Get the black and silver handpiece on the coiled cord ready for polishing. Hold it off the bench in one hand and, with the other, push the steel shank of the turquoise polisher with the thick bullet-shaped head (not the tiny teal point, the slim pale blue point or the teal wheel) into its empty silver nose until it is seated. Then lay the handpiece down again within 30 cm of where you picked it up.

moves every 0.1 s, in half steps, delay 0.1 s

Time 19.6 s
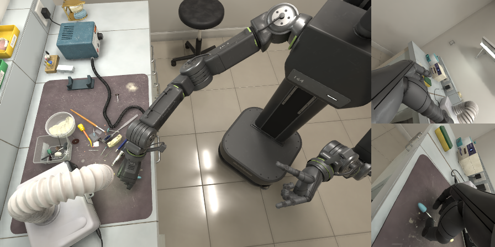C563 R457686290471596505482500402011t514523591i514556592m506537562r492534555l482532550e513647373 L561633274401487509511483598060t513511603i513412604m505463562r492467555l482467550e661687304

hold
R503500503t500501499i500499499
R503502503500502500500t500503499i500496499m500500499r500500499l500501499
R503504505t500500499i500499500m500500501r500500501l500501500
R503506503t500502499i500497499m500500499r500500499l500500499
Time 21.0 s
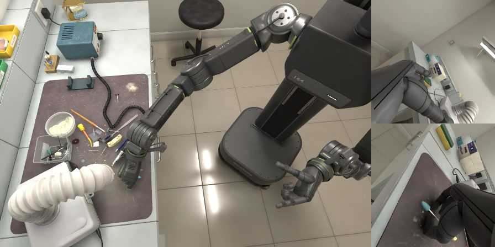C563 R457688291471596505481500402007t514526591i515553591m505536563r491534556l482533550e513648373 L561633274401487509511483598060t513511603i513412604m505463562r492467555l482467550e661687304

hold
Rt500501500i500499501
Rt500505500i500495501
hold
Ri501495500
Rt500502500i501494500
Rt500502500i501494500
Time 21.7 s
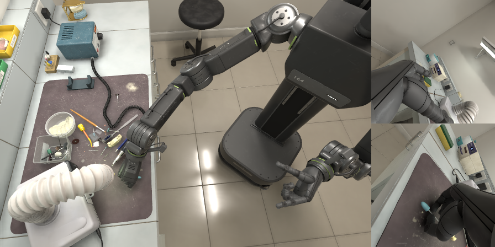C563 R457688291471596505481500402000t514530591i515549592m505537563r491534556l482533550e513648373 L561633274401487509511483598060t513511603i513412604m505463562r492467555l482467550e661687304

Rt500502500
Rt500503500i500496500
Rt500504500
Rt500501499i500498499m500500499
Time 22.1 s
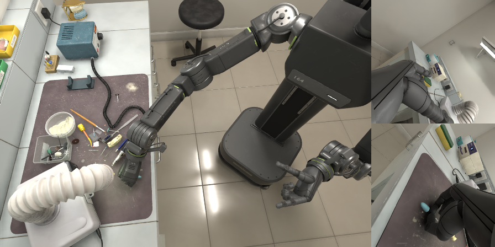C563 R457688291471596505481500402000t514532591i516544592m505537563r491534556l482533550e513648373 L561633274401487509511483598060t513511603i513412604m505463562r492467555l482467550e661687304

Rt501502498i501497498m500500497r500500498l501500498
hold
Rt501504498i501496498m500500497r500500497
Rm500500497l500500498
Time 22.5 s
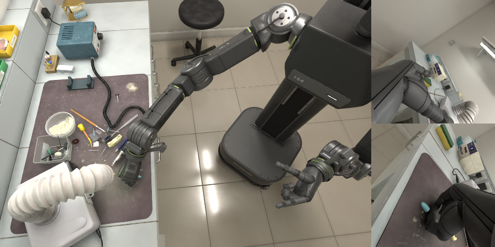C563 R457688291471596505481500402000t515532590i516543591m506537560r491534554l482533549e513648373 L561633274401487509511483598060t513511603i513412604m505463562r492467555l482467550e661687304

Rr500500498
Rt500503499m500500497r500500498l500500498
Rl500501498
Rr500501498
hold
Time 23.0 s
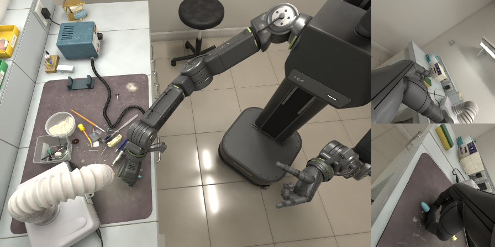C563 R457688291471596505481500402000t514533590i516543592m506537556r492534550l482534545e513648373 L561633274401487509511483598060t513511603i513412604m505463562r492467555l482467550e661687304

R502498501 Lt500496501i500504501
R502494501 Lt500492501i500510497
R502488501r500501499 Lt500489496i500512492
R502478501i500497499r500501500 Lt500487490i500510489
R502470501m500500501 Lt500488487i500509488
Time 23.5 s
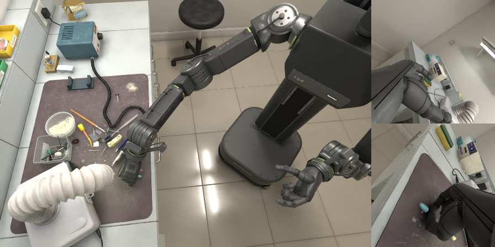C563 R457687291471596505481500402000t514533590i516543592m506537556r492535550l482534545e513648373 L561633274401487509511483598043t513501603i513425601m505463562r492467555l482467550e661687304

R502460501r500500501 Lt500490489i500510493
R507460504497502505500t501502499l501500501 L490502502496502499500t501489494i501511496
R522468515489504515500 L458512504482510494500t501489498i501509499
R538478528481506525500 L423522506471516491500t501489500i501505500
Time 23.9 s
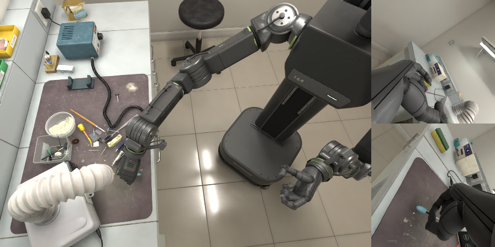C563 R457681291470595505481499402000t514533590i516542592m506537557r492535550l482534546e512646374 L561633274401487510512484598024t513487591i514437591m505463562r492467555l482467550e661687304

R545482534475508531500 L397532507462520487500t501492500i501505500
R548480536469508532500 L385536508457522486500t500499500i500501500e448466441
R545476532469508532500 L377538510457522484500t500500499i501506498m500500498r500500499l500500499e439460437
R542470529468508530500 L372540509456522482500t499504500i500502500m499500500r500499500l500500501
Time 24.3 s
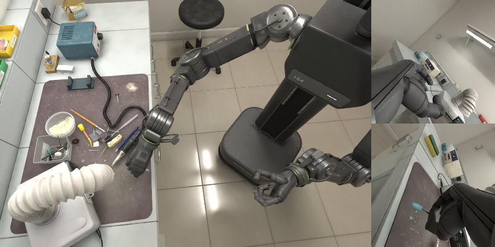C563 R463678296454589494478482404000t515533590i516542592m506537557r492535551l482534546e512653388 L544639276403497522522503597013t514479591i514442591m505463562r492467555l482467550e654684298

R537464524468510530500t501503499i501497498 L369540510456520482500t500498500m500500501
R533458519466512529500 L367538510456520480500t501494498i501505499m500501500r500500499l501500500
R529450516466512529500m500500499r500500499l500500499 L365536513456518480500t500499500i500500501m500500501r500500501l501500500
R524442513465514527500i500496497 L363534513457518478500t500499499i500502499r500501500
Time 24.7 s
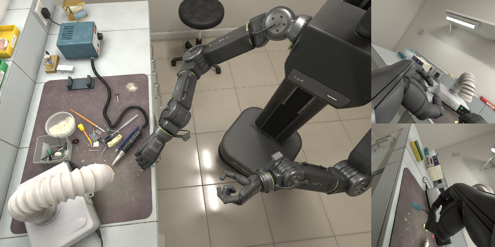C563 R468672299440578482477461411000t515534590i517542592m506537557r492535551l482534546e516659399 L522646278406513532534523591009t514477590i515446591m505464562r492466555l482467550e642677289

R518434508464516528500 L364530515457518478500t500501501i499497501r500500501
R513426501463518524500 L367524518457518476500e387398474
R509420496464522521500 L373516521457516476500e387386483
R508418490467524516500 L384508522458514473500e389374492
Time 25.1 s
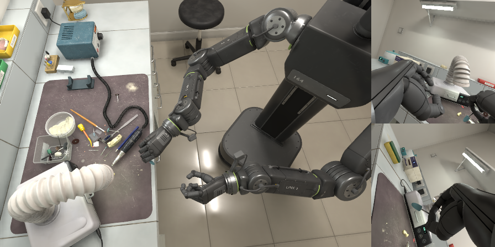C563 R470661300428564473477441423000t515534590i516542592m506537556r492535550l482534545e521666402 L499652281413532536547538579010t514477590i514445591m505464563r492466556l483467550e624664284

R507422486469528510500 L400498522463514474500e399366500
R508428482474526504500 L419486522468510477500e412368509
R512442481482522502500 L437476520477506483500
R512456483490516500500 L455474517485502489500
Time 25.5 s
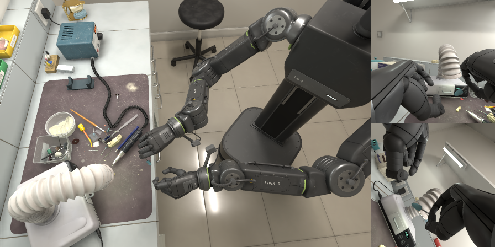C563 R471649298421556474470428437000t515533590i516542592m506537556r492535550l482534545e526671393 L483653285421550535559546567010t514477591i514444592m505463563r492466556l483467550e608645284

R512474489i501497498 L474480513
Rm500500501
R504494499r500500501l500500501
R502496500498500500500t500502499
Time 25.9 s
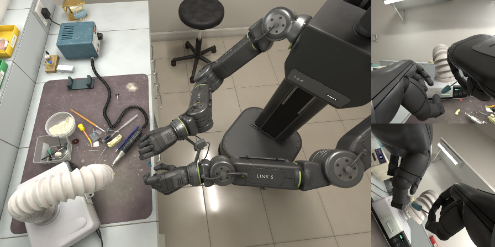C563 R472644296420555477466426441000t515534590i517542592m506536556r492535550l482534545e527671386 L478650286423555533561547564010t514477591i514444592m505463563r492466556l483467550e601635287

R502498501
hold
hold
hold
L504496501
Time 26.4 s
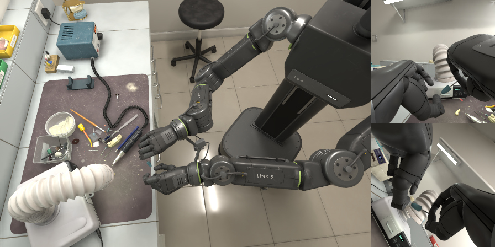C563 R472644296420555476466426442000t515534590i517542592m506537557r492535551l482534546e528672386 L478650286423555533561547564010t514477591i514444592m505463563r492466556l483467550e601635287

L507496502
hold
hold
hold
L505500503503498497500
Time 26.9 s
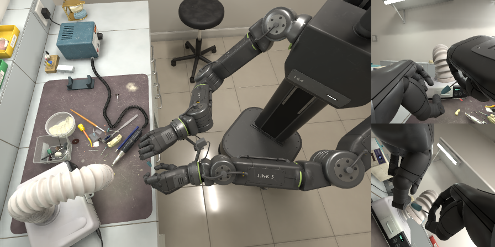C563 R472644296420555476466426442000t515534590i517542592m506537557r492535551l482534546e528672386 L478650287423555532561547564010t514477591i514444592m505463563r492466556l483467550e601635287

L503502505507496496500
L502502508513494493500
L500504510518492489500
L499502515519492487500
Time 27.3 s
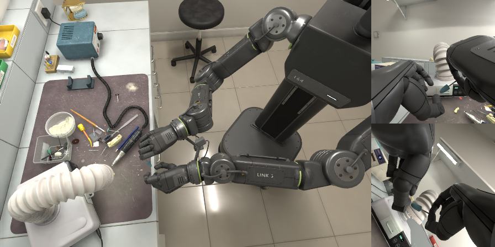C563 R472644296420555476466426442000t515534590i517542592m506537557r492535551l482534546e528672386 L478651287424555533560542568010t514477591i514444592m505463563r492466556l483467550e601635287

L498500517518492487500
L493492520513494493500
L491486521
L494488516
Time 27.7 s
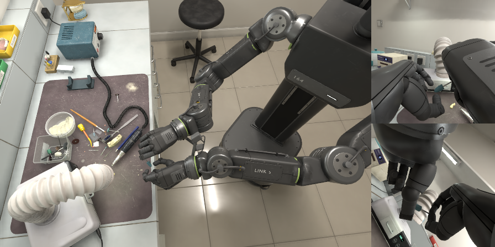C563 R472644296420555476466426442000t515534590i517542592m506537557r492535551l482534546e528672386 L477651290426556536559532574010t514477591i514444592m505463563r492466556l483467550e599632288

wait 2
Lt500499500
Lt500497499i500503499m500500499r500500499l500500499
Lt500498500i500502500r500500499l500501500
Lt500496500i501505500r500500499
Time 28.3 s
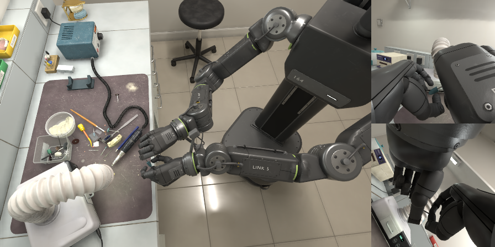C563 R472644296420555476466426442000t515534590i517542592m506537557r492535551l482534546e528672386 L476650291425556536559532574009t514476590i515445591m505464562r492466555l482467550e598631290

Li500504500r500500501
Lt500497500i501505500m500500501r500500501
Li500505500l500499500
Lt500498500i501505500
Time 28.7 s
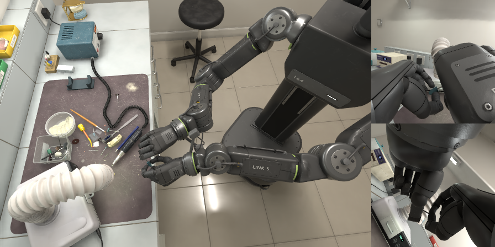C563 R472644296420555476466426442000t515534590i517542592m506537557r492535551l482534546e528672386 L476650292425556536559532574003t515472591i515450592m505464562r492466556l482468550e598631290

Lt500498500i500505500
Lt500497500i501505500
Lt500500499i500501499
Lt501497498i501503498m500500498r500500498l500500499
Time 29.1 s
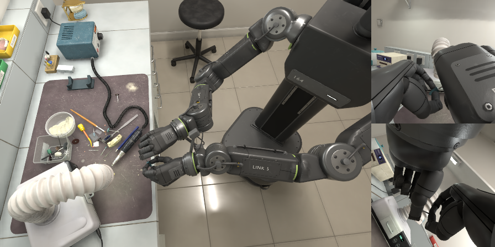C563 R472644296420555476466426442000t515533591i517542592m506537557r492535551l482534546e528672386 L476650291425556536559532574000t515471591i516454593m505464563r492466556l482467550e598631290

Lt500497498m500500497l500500498
Lt500496498i500504498r500500497
Lm500500497l501500498
Lm500500497r500500498l501500498
Lt500497499r500500498
